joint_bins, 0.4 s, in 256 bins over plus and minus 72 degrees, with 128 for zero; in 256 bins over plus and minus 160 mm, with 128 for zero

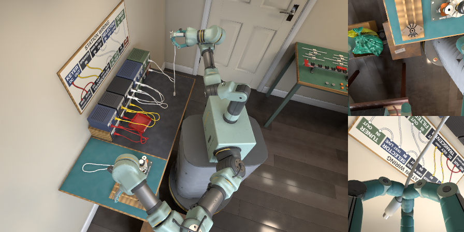R joints 163 82 -78 137 154 -153 23, 282 -439 511, 89 -32 -32, 28 95 -16, 0, tips 0 -11 133, 2 1 132, -5 5 131. L joints 120 48 -93 97 -118 136 -89, 458 281 310, 0 0 -100, 0 -100 0, 142, tips 0 82 147, 71 -41 147, -71 -41 147. Torso joints 262. Base. Camera 353 513 1190, -7 -56 -83, -100 5 5

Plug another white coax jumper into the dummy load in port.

102 151 129 128 99 154 90 6 128 127 129 130 129 130 127 129 130 128 128 128 128 128 128 128 255 128 128 128 128 128 128 128 128 128 128 128 128 128
